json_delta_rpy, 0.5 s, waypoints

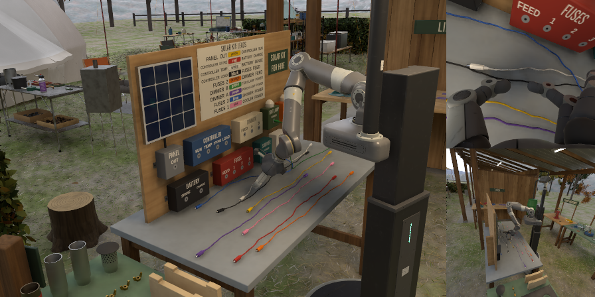R 451 246 66, 63 11 -77, 44 -86 24, 31, tips 0 -31 157, 30 125 157, 0 23 160, -30 124 157. Base. Camera -923 1365 851, 78 -53 -33, -57 -82 -4

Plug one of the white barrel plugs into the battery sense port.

{"arm": {"position": {"x": -0.7, "y": 16.3, "z": 1.5}, "rotation": {"roll": -1.6, "pitch": 3.6, "yaw": 20.6}, "grip": 0.15, "thumb": {"thumb_x": 0.0, "thumb_y": 5.1, "thumb_z": 0.5}, "index": {"index_x": 0.0, "index_y": -1.0, "index_z": 1.0}, "middle": {"middle_x": 0.0, "middle_y": -4.9, "middle_z": -0.8}, "ring": {"ring_x": 0.0, "ring_y": -0.1, "ring_z": 0.1}}}
